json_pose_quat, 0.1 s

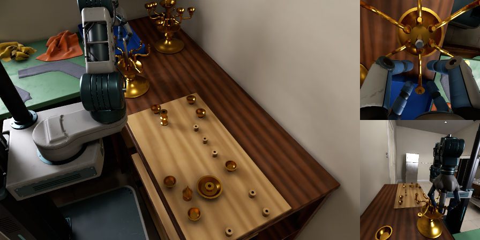R 343 475 211, -1 2 -100, -86 51 1, 46, tips 0 -32 158, 33 0 157, 0 33 157, -33 0 157. Base. Camera 223 -656 853, 24 65 -72, 94 -35 -1
{"arm": {"position": [0.343, 0.475, 0.211], "rotation": [0.001, -0.496, 0.868, 0.008], "gripper": 0.046, "thumb": [0.000, -0.032, 0.158], "index": [0.033, 0.000, 0.157], "middle": [0.000, 0.033, 0.157], "ring": [-0.033, 0.000, 0.157]}, "base": [0.000, 0.000, 0.000]}

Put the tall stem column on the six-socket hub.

{"arm": {"position": [0.344, 0.473, 0.255], "rotation": [0.002, -0.477, 0.879, 0.008], "middle": [0.000, 0.032, 0.157]}}
